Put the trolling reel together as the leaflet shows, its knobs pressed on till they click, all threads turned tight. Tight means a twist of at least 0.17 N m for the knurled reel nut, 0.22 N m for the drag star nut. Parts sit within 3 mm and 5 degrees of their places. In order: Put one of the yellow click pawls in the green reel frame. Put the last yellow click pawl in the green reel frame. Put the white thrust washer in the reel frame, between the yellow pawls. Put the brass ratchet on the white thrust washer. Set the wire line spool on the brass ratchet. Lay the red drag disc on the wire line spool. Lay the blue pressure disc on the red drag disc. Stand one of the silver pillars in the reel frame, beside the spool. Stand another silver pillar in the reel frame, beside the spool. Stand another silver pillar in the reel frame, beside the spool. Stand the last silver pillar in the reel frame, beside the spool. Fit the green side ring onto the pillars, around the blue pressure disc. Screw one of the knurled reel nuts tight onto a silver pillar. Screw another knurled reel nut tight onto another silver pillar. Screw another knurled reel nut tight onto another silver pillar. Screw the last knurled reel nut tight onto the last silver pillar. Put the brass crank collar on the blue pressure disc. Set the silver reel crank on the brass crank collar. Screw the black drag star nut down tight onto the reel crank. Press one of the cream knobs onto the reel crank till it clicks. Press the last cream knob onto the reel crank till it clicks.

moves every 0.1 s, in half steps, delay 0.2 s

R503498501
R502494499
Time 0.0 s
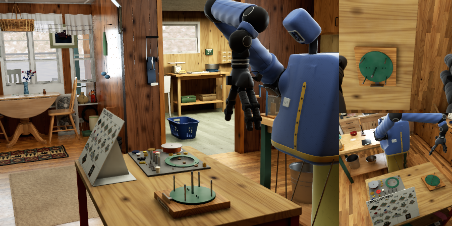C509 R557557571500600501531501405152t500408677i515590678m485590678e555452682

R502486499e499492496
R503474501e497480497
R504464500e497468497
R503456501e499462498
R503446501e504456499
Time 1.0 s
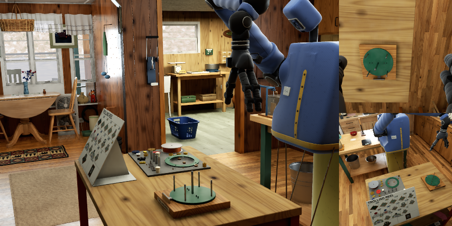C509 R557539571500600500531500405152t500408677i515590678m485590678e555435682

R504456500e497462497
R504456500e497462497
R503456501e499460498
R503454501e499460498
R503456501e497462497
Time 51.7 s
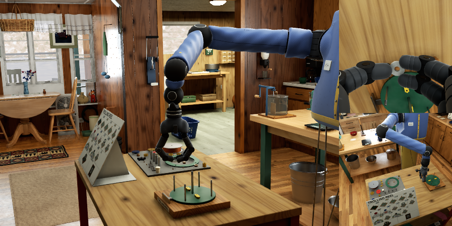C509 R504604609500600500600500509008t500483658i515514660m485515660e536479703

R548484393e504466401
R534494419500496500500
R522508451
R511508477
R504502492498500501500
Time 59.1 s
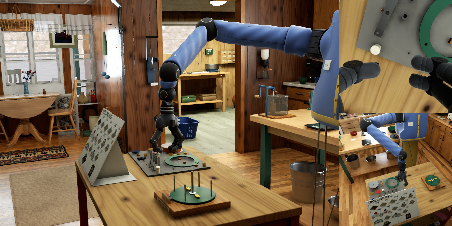C509 R491611676498600500578502563043t500466659i515532660m485532660e552472753

R469512618500482500500e532534563
R470510620502480499500e532528558
R471510622503480501500e527518545
R470510620503482501500e527530545
R472510619502482499500e527536543
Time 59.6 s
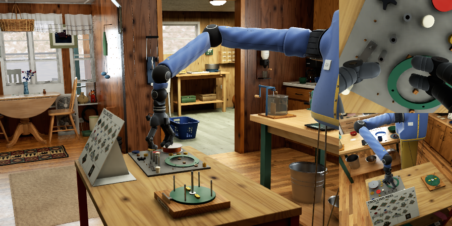C509 R483615709499600499565501576043t500466659i515532660m485532660e561477769

R472512621502480499500e520524531
R470510620502480499500e515524522
R470510616503482501500e515532522
R473512610501484502500
R480514584501486502500
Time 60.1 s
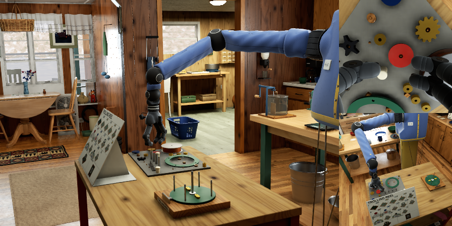C509 R475618741500600500551500586043t500466659i515532660m485532660e567484779

R489518551503492501500
R497512520503496501500
hold
hold
hold
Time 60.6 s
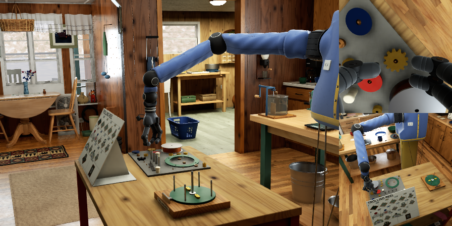C509 R471622754500600500544500590043t500466659i515532660m485532660e568487780

hold
hold
R501496497
hold
R501494497
hold
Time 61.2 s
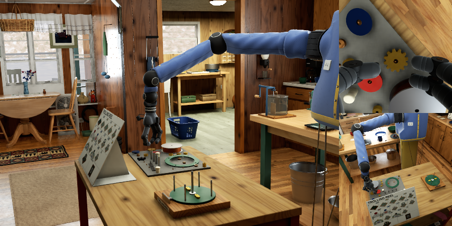C509 R471622754500600500544500590043t500466659i515532660m485532660e568487780

hold
hold
R504514499
R504530499500502500500e485520482
R504536499
R502530499
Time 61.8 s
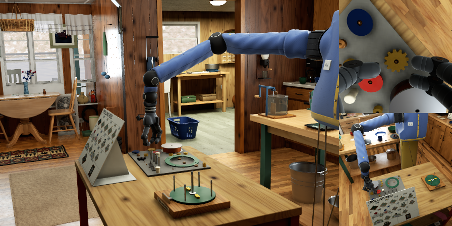C509 R471624754500600500544500590043t500466659i515532660m485532660e567488779

R504518499
hold
hold
Rt500505500i500496500m500496500
Rt500506500i500495500m500495500
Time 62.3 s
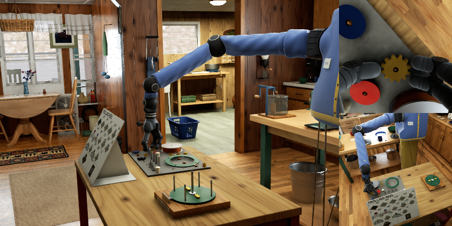C509 R471630754500600500545500589043t500466659i515532660m485532660e566490778

Ri500495500m500495500
Rt500499500i500495500m500495500
Ri500499500m500495500
Rt500500499i500499499m500499499
Rt500503498i500499499m500500499
Ri500498499
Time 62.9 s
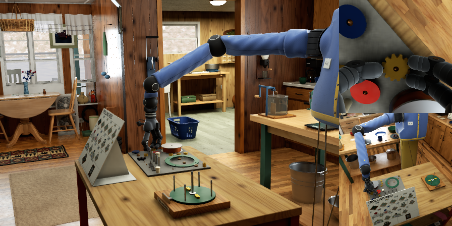C509 R471630754500600500545500589035t500469659i515527660m485526660e566490778

Rt500504499i500497499m500499500
Rt500504499m500498500
hold
hold
R502488499m500497499
R503476497t500504499i500497499
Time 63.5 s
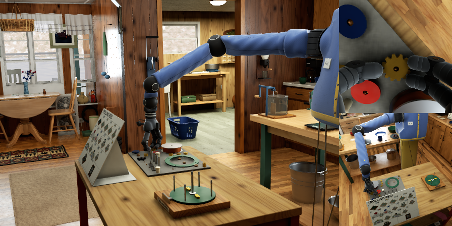C509 R471630754500600500545500589034t500470658i515526660m485527660e566490778

R504460492
R508450480t500504499i500496499m500497499
R516454445500504500500t500505498m500496499
R527468407499508498500
R533478383501510497500
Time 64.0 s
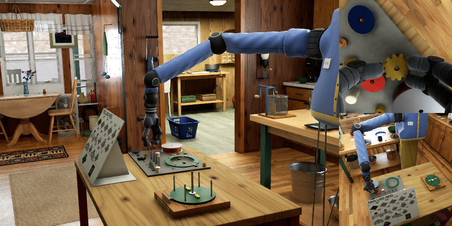C509 R473621749499600500546501589032t500471659i515526660m485526660e568486780

R533480377502510499500i500495499e476494469
R533482377500508500500e475492467
R535480376497508499500
R536480378497510499500
R535482376499510498500
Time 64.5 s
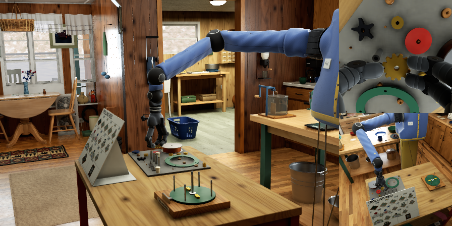C509 R481617718499600500553500585032t500471659i515526661m485526660e563483774

R533482377500510500500
R532482375500508500500e465498447
R536482378499508498500e463500441
R536482378499510498500e464500439
R536482378499510498500
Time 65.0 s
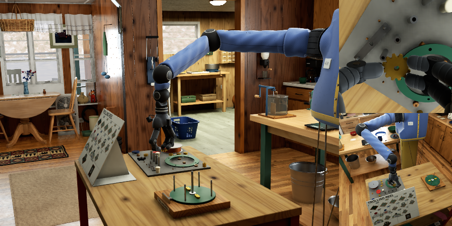C509 R489613685500600500561500579032t500471659i515526661m485526660e554483761

R535482376499508498500
R533480377500508500500
R535482376500510500500
R535482376498510501500e468504420
R533482377498510501500e470498413
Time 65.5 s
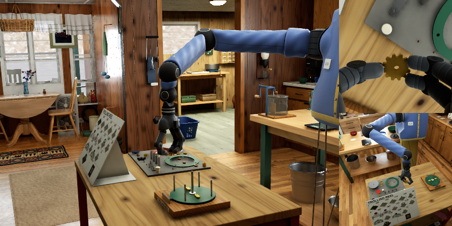C509 R498609652500600501568500574032t500471659i515526661m485526660e545483741

R535482376499510498500e471478398
R536482378499508498500e475472392
R533478377500508500500e479482397
R536482378498510501500e482504400
R536480378498510501500e485508403
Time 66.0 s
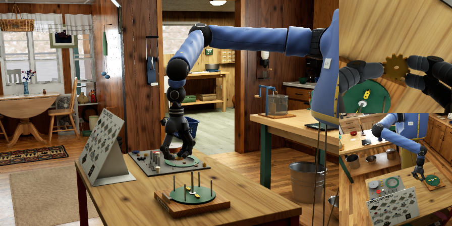C509 R506605620500600501574500567032t500471659i515526661m485526660e538478715

R536484378500508500500e491488395
R534484379500508500500e497474382
R532484386500508500500e501482393
R526496414498508501500e501504427
R518508446
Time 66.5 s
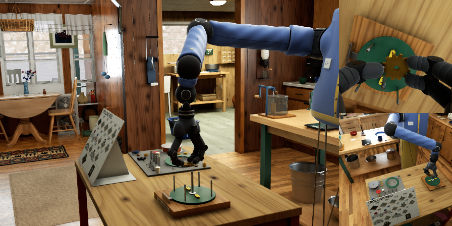C509 R514601588500600501579500561032t500471659i515526661m485526660e536474686

R509508478
hold
hold
R502496499500500500500
R503498497
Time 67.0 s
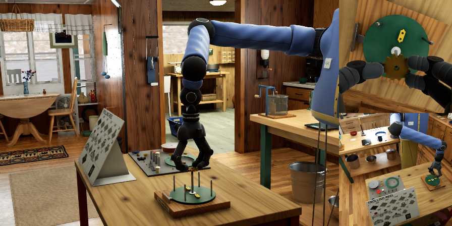C509 R516602581500600500580500559032t500471659i515526661m485526660e536476681

R502498495501502497500
R502498495503502497500
R501498497
R502500499
R502500499
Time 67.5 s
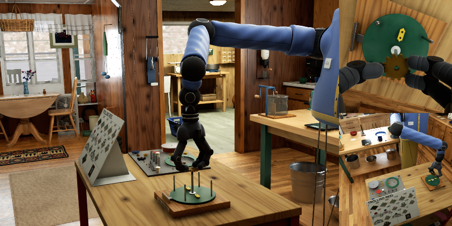C509 R516603581502600501581498559032t500471659i515526661m485526660e536476679

R502502499
hold
R503502497
R503502497
R504504499
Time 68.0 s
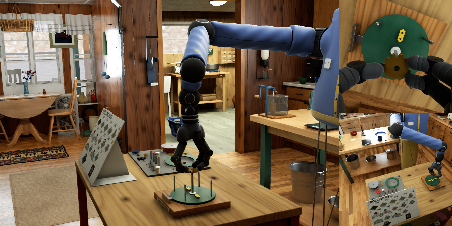C509 R516603581501600501581498559032t500471659i515526661m485526660e536477679

hold
hold
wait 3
R504500499
hold
R504498499
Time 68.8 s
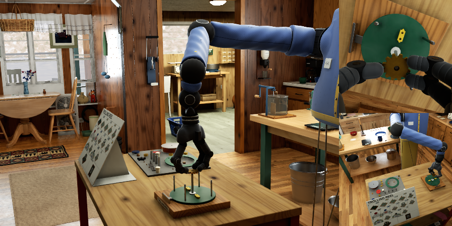C509 R516604581501600501581498559032t500471659i515526661m485526660e536477679

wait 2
R504516499
R504536499
R504548499
R504548499
R501546497
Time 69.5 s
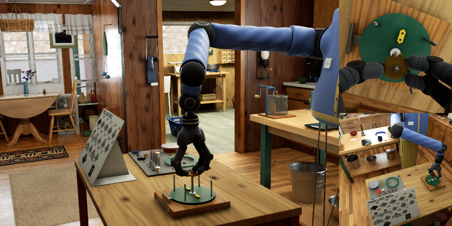C509 R516610581502600501581498559032t500471659i515525660m485525660e535482678

R504546499
R504542499
R502536499
R501520497
hold
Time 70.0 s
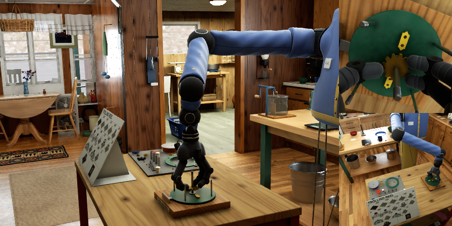C509 R516622581502600501581498559032t500470659i515525660m485525660e535490676

hold
R502500499t500504499i500497498
Rt500501500i500499500m500499500
Rt500499500i500501500m500501500
Rt500498499i500503500m500503500
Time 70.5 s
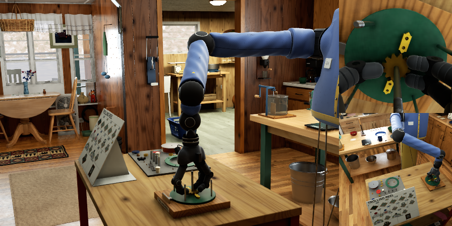C509 R516624581502600501581498559032t500470659i515525660m485525660e535490676

Rt500496499i500504500m500504500
Rt500495500i500505500m500505500
Rt500497500i500505500m500504500
Rt500499500m500503500
R504492499t500501500
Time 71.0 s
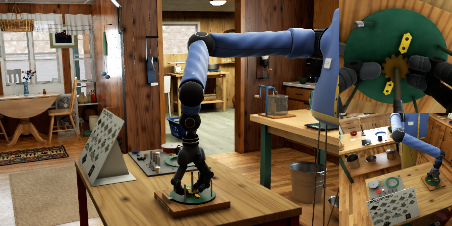C509 R516624581502600501581498559041t500466659i515529660m485530660e535491676

R504466499e501476497
R503436501
R500406513
R501400532500502500500t500497501i500504502m500504502
R492422571500504500500t500494507i500512514m500512514
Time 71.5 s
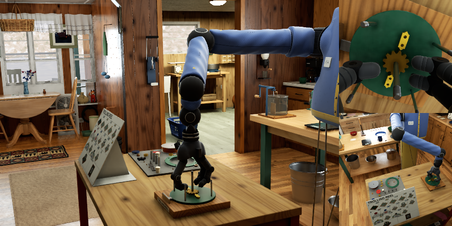C509 R516615581501600501581499559043t500466659i515532660m485532660e535482679

R489464609501506497500t500482517i500514516m500514516
R488494628501506497500t500475516i500520513m500520513e506492613
R486504629502506499500t500471510i500521506m500521506e511492609
R488508628502506499500t500477502i500524502m500525502
R490508628500506500500i500518501
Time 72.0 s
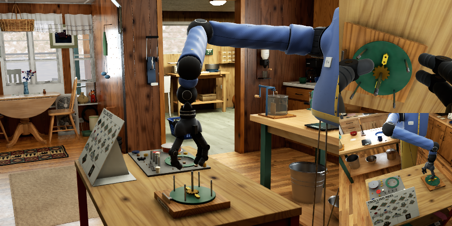C509 R514603606501600500583499555084t500445676i515551677m485551677e537474706

R490508628500504500500t500493499
R490508628502504499500m500504500e527502607
R488508628502506499500e532500603
R487508626503506501500e536504604
R488508628501506502500e541504598
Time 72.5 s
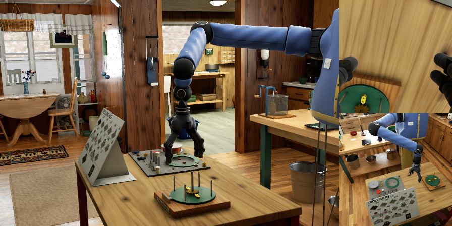C509 R510606640501600500586499551125t500425676i515573678m485573678e544475736

R488506628500506500500
R488506628500506500500
R490508628502506499500
R489508626502506499500e550504584
R487508626501506502500e553504579
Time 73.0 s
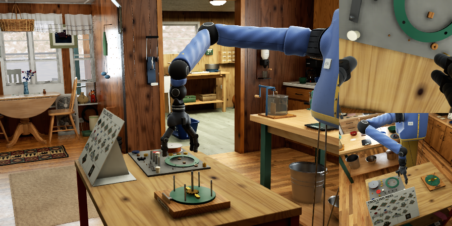C509 R507608675501600500589499546126t500425676i515573678m485574678e557476763

R486506629501506502500e554508576
R490508628503506501500e551512569
R490508628503506501500e552512564
R488508628500506500500e552514560
R488506628500506500500e550514554
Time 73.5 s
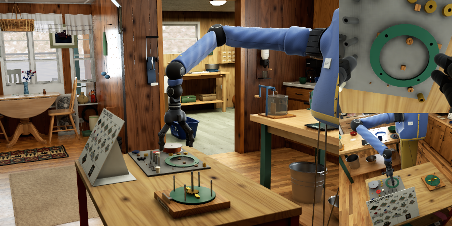C509 R503611709500600500591500542126t500425676i515573678m485574678e571477783

R488506628501506502500e548512548
R488506624501506502500e548532548
R490506617503506501500e544538543
R493514590503504501500e527530526
R495518555e510514509
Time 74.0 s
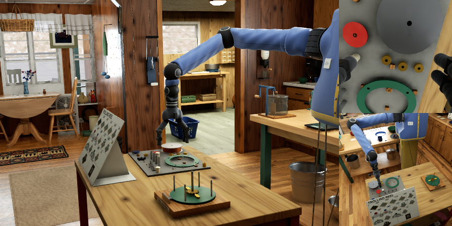C509 R500614744501600499593500537126t500425676i515573678m485574678e585483797

R498512524e501510502
Re497508499
hold
hold
R504516499
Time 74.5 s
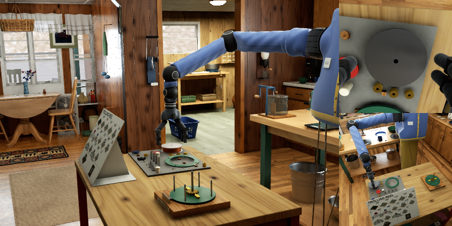C509 R499617755500600500593500536126t500425676i515573678m485574678e587484799

R503534497
R501542497
R501534497
R504518499
R504502499
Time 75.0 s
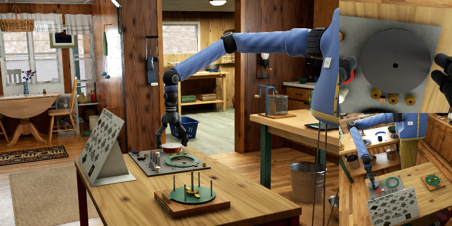C509 R499625754500600500593500536126t500425676i515573678m485574678e585488797

hold
Rt500507500i500497500m500496500
Rt500508500i500496500m500495500
Ri500496500m500495500
Rt500502500i500496500m500495500
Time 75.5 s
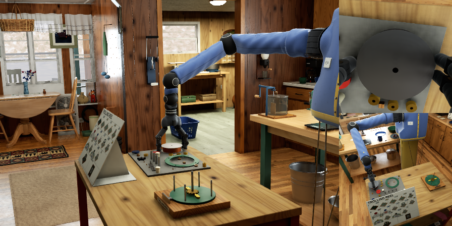C509 R499626754500600500593500536121t500428677i515572678m485572678e585488797

Ri500496500m500495500
Ri500496500m500495500
Rt500502500i500495500m500495500
Rt500503500i500495500m500495500
Rt500504500i500495500m500495500
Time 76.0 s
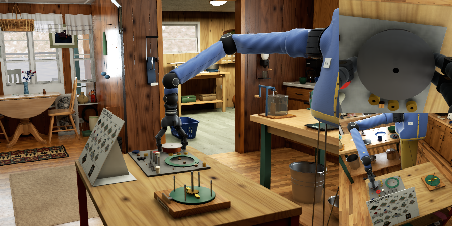C509 R499626754500600500593500536110t500432677i515566678m485564678e585488797

Rt500499500i500495500m500495500
Ri500495500m500495500
Ri500495500m500495500
Ri500495500m500495500
Ri500495500m500499500
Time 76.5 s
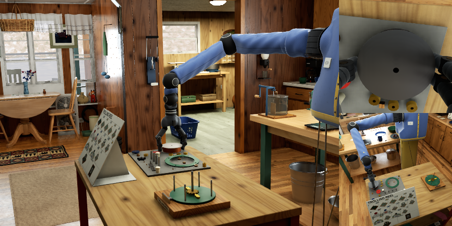C509 R499626754500600500593500536102t500432676i515557678m485556678e585488797

Ri500495500
Rt500503500i500499500m500499500
Rt500513500i500495500m500493500
Rt500521500i500489499m500487499
Rt500526500i500483499m500482499
Rt500523500m500482499
R502496499500502500500t500523499i500481498m500480499
hold
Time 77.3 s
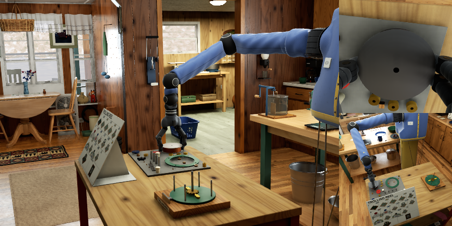C509 R499627754500600500593500536095t500437676i515554678m485555678e585488797

hold
R502478499
R503462490
R507458457e490484491
R511464415e475486477
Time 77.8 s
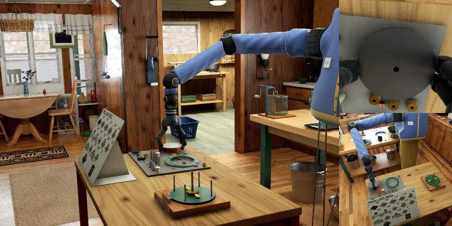C509 R499625754500600500594500535093t500438676i515554678m485553678e586487798

R513466384i500480498m500485498e461490465
R513470374e454494457
R513470374e450490450
R515472375e448490447
R517472374e447494443
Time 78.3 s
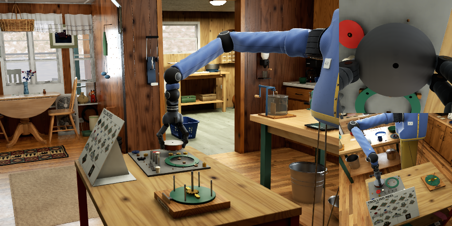C509 R501618729500600500594500535090t500440676i515554678m485551678e577484789

R517474374e449496442
R515474373e445496433
R515474373e446496430
R515472373e448494428
R517474374e447498421
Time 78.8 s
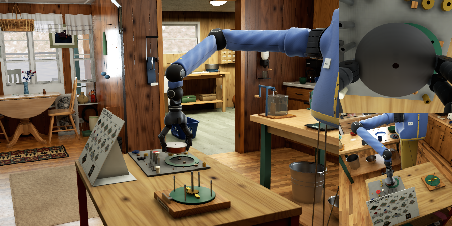C509 R505612696500600500594500535090t500440676i515554678m485551678e563481773

R517474374e450494418
R515474375e452498417
R515472375e454496410
R515472373e455496408
R517476374e459496402
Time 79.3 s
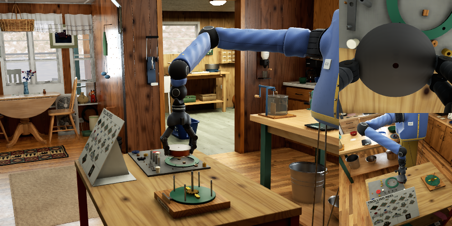C509 R508607663500600500594500535090t500440676i515554678m485551678e549479751

R515472375e464494403
R515472375e468496401
R517472374e472464385
R517474374e477460381
R515472373e482478387
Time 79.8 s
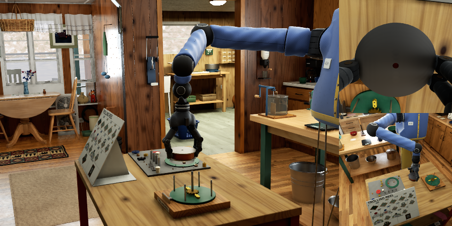C509 R511601630500600500594500535090t500440676i515554678m485551678e540475723

R515474375e485496390
R516474377e489500391
R514474377e494500391
R514478384e498502396
R512496417e499510423
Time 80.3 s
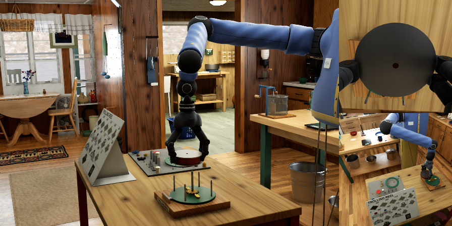C509 R514596597500600500594500535090t500440676i515554678m485551678e536471693

R509514454e499518458
R503514484e499514481
hold
R503494501
hold
